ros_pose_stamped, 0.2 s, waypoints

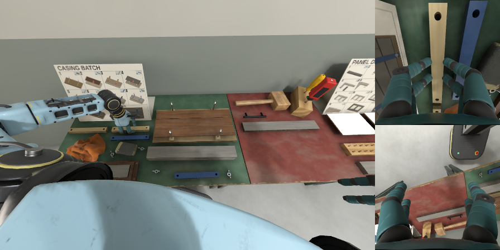R 245 -401 291, 0 0 -100, 0 100 0, 112, tips 19 -66 131, 19 66 131, -19 66 131, -19 -66 131. L 368 418 23, 1 0 -100, -95 -31 -1, 19, tips 19 17 130, 19 -18 130, -19 -18 130, -19 17 130. Base. Head 16 58. Camera 118 19 618, 51 15 -85, 27 -96 0
right_pose: {position: {x: 0.2447, y: -0.4014, z: 0.2910}, orientation: {x: 0.000, y: -1.000, z: -0.001, w: 0.000}}
right_gripper: {position: 0.1117}
right_thumb: {thumb_x: 0.0186, thumb_y: -0.0659, thumb_z: 0.1311}
right_index: {index_x: 0.0186, index_y: 0.0657, index_z: 0.1312}
right_middle: {middle_x: -0.0186, middle_y: 0.0657, middle_z: 0.1312}
right_ring: {ring_x: -0.0186, ring_y: -0.0657, ring_z: 0.1312}
left_pose: {position: {x: 0.3684, y: 0.4179, z: 0.0235}, orientation: {x: -0.808, y: 0.589, z: -0.002, w: 0.002}}
left_gripper: {position: 0.0185}
left_thumb: {thumb_x: 0.0186, thumb_y: 0.0170, thumb_z: 0.1301}
left_index: {index_x: 0.0186, index_y: -0.0177, index_z: 0.1305}
left_middle: {middle_x: -0.0186, middle_y: -0.0176, middle_z: 0.1304}
left_ring: {ring_x: -0.0186, ring_y: 0.0171, ring_z: 0.1302}
base: {forward: 0.0000, left: 0.0000, turn_left: 0.000}
head: {pan: 0.278, tilt: 1.013}

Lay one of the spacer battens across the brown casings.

right_pose: {position: {x: 0.2446, y: -0.4014, z: 0.2911}, orientation: {x: 0.000, y: -1.000, z: -0.001, w: 0.000}}
left_pose: {position: {x: 0.3684, y: 0.4179, z: 0.0236}, orientation: {x: -0.808, y: 0.589, z: -0.002, w: 0.002}}
left_gripper: {position: 0.0035}
left_thumb: {thumb_x: 0.0186, thumb_y: 0.0055, thumb_z: 0.1252}
left_index: {index_x: 0.0186, index_y: 0.0023, index_z: 0.1216}
left_middle: {middle_x: -0.0186, middle_y: 0.0019, middle_z: 0.1216}
left_ring: {ring_x: -0.0186, ring_y: -0.0026, ring_z: 0.1214}
